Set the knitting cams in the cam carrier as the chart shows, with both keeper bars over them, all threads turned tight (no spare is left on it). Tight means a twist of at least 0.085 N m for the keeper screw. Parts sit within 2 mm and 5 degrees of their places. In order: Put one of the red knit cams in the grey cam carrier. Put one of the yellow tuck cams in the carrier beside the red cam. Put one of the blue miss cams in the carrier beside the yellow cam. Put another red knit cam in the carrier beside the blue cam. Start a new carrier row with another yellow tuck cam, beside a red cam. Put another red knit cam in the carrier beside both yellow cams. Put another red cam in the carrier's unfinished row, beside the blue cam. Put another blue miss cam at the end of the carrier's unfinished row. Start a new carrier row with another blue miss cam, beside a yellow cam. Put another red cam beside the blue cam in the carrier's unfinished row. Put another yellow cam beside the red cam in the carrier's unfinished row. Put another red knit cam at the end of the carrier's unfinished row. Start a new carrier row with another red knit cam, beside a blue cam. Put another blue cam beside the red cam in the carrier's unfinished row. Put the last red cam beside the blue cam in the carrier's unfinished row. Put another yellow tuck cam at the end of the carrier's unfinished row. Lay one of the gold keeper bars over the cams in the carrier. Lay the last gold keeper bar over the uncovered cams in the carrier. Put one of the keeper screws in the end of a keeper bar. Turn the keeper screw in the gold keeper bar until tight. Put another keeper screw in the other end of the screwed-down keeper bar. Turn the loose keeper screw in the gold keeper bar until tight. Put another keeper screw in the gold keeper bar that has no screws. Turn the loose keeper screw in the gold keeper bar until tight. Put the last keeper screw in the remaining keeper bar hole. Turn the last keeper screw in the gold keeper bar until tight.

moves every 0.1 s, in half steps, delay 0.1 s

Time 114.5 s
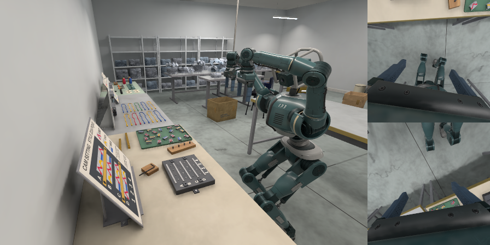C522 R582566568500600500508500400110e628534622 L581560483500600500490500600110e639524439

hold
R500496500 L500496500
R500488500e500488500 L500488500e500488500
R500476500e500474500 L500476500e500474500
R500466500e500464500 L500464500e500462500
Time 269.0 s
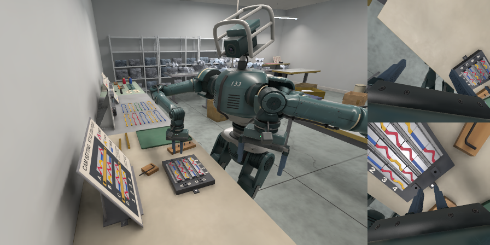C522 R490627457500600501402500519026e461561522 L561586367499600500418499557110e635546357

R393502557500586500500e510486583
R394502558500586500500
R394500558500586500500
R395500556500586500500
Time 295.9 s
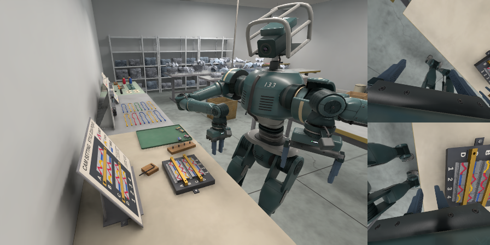C522 R540618441500600501416500445030e501570502 L593586359499600500420499560110e666546347

R401518575497426501500
R401518577500424500500
R401518577502424501500
R399516576499424502500
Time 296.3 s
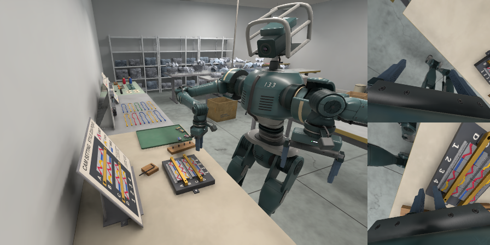C522 R519622457500600500457500410022e499565527 L593586360499600500420499560110e666546347

R399512576499424502500
R401508577501424503500
R404506573502426501500
R418512561500438500500
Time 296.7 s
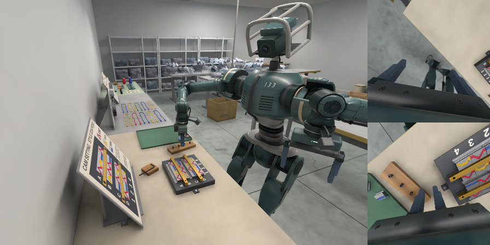C522 R497625474500600500512500401022e504560546 L593586360499600500420499560110e666546347

R439520545499454502500
R466524527501472503500
R488522511
R497514501500498500500
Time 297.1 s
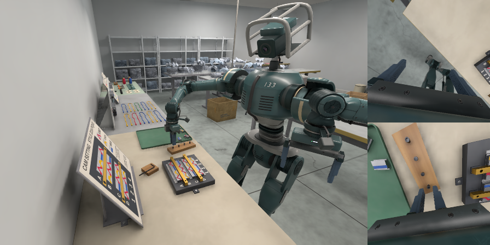C522 R485629482500600500540500408022e507559553 L593586360499600500420500560110e666546347

hold
hold
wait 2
R501510498502500501500
R501520498
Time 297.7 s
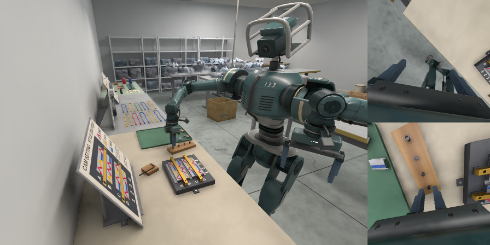C522 R485630482500600500540500408022e507559553 L593586360499600500420500560110e666546347

R501524498
R500520500
R500512500
hold
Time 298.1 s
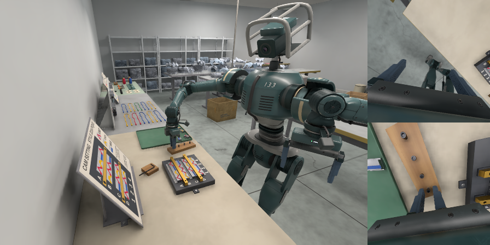C522 R485635482500600501540501408022e507561551 L593586360499600500420500560110e666546347

hold
R500500500503500499478
hold
R500500500500500500500
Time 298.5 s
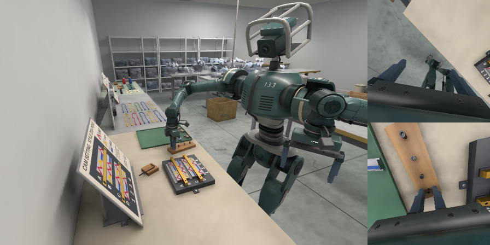C522 R485635482500600501540501408018e506561551 L593586360499600500420500560110e666546347

hold
hold
hold
R500488500
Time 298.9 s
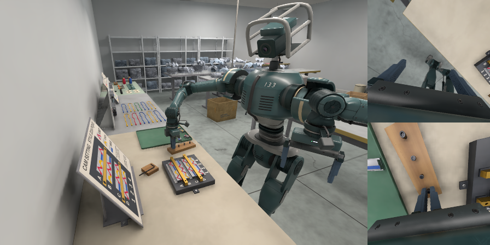C522 R485635482500600501540501408009e506561551 L593586360499600500420500560110e666546347

R498474499
R499448491500494500500
R500432475500484500500e488472485
R503444440500464500500
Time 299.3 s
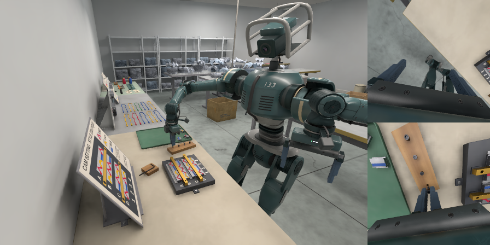C522 R485627481500600501543501410009e506559551 L593586360499600500420500560110e666546347

R502466406500444500500
R501484382500430500500
R502496379498426499500
R502504404497442501500
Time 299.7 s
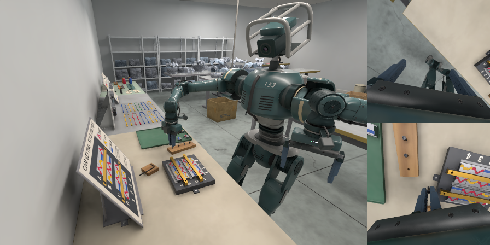C522 R486620459500600501577501437009e500557536 L593586360499600500420500560110e666545347

R502510437497462501500
R499512470497480501500
R501514492
R500510500500500500500
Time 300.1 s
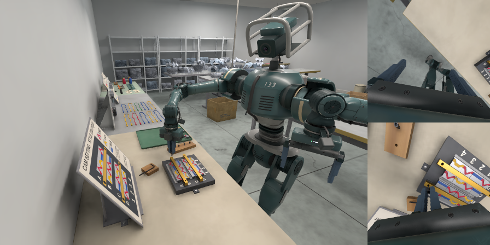C522 R486622448500600500591500458009e498559522 L593586360499600500420500560110e666545347

hold
hold
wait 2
R500502500
R499506497
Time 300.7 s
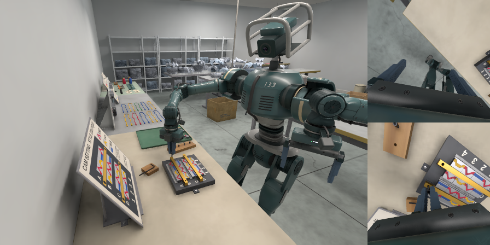C522 R486623448500600500591500458009e498559521 L593586360499600500420500560110e666545347

R499508497
R500510500
R500512500
R500512500
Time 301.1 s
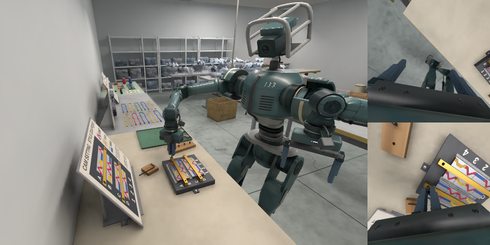C522 R486625448500600500591500458009e498560521 L593586360499600500420500560110e666545347

R500512500
R500512500
R500510500
R500508500
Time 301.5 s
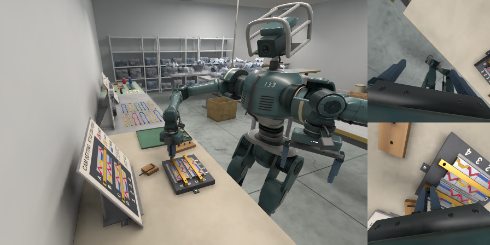C522 R486627447500600500591500458009e498561521 L593586360499600500420500560110e666545347

R500508500
R500508500
R500506500
R503506499
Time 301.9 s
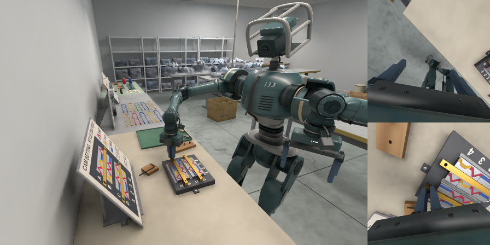C522 R486629448500600500591500458009e498562521 L593586360499600500420500560110e666545347

R500500500
hold
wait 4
R501500498500522500500
R501500498500548500500
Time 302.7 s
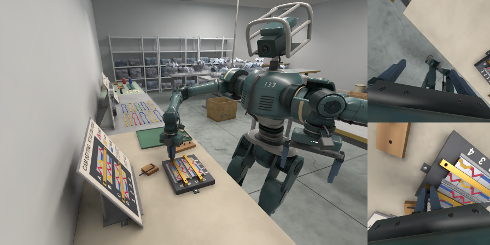C522 R486629448500600500591500458009e498562521 L593586360499600500420500560110e666545347

R501500498499578497500
R501500498499604497500
R499500497500616500500
R498500499500618500500
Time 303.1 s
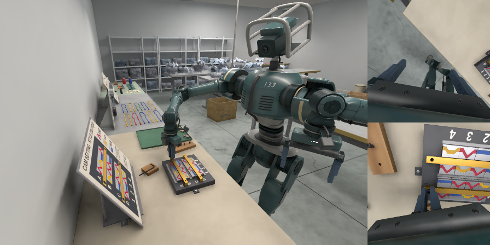C522 R486629448500600500555500416009e498563521 L593586360499600500420500560110e666545347

R498500499498618499500
R498500499498618499500
R498500499501618498500
R498500499501618498500
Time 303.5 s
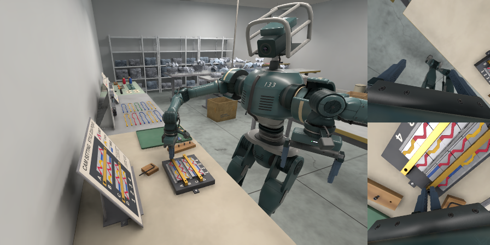C522 R486629448500600500459500409009e499566521 L593586360499600500420500560110e666545347

R498500499500618500500
R498500499500618500500
R498500499500618500500
R498500499500618500500
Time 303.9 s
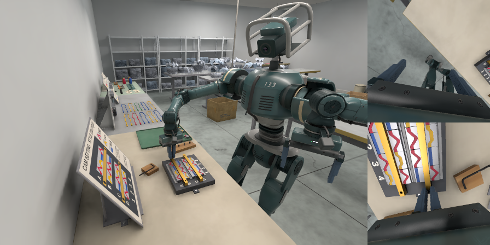C522 R486629448500600500407500463009e500568521 L593586360499600500420500560110e666545347

R498500499500618500500
R498500499500618500500
R498500499501618498500
R498500499501618498500
